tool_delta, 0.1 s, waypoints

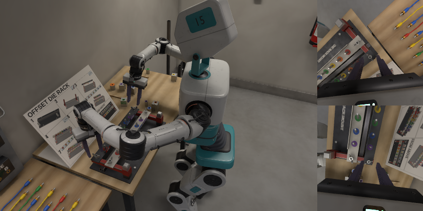R -156 875 1112, -14 99 -2, -93 -12 34, 48. L -312 892 753, 1 100 0, -82 0 -58, 49. Base. Camera 1004, -1 63 77, 100 1 0

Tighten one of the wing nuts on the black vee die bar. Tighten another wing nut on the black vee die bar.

R500500496506499448500 L500499499500500500500 B500500500
